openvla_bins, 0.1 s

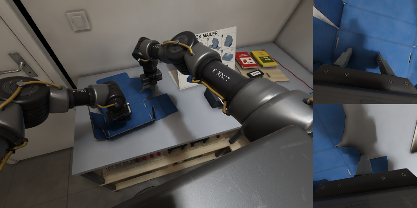R -21 -90 851, 7 57 82, 91 -37 18, 0. L -192 65 770, -18 23 96, 91 -33 25, 74. Base. Camera 670, 0 -60 -80

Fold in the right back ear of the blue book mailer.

120 127 120 132 127 129 0 128 128 128 128 128 128 174 128 128 128
